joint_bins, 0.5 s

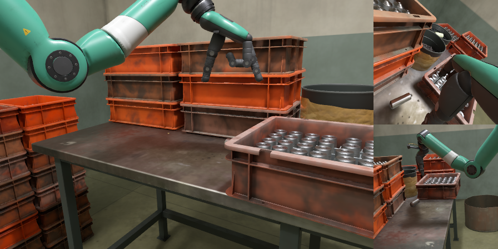R joints -24 32 95 -28 -100 39, 723 197 236, 0 0 -100, 90 -44 0, 85, tips 21 -14 152, 22 129 153, 8 54 93. Camera 447 -495 289, 20 95 -24, 98 -22 -4

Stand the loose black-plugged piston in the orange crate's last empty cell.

139 123 123 164 160 81 113 128 145 129 128 111 129 128 128 128
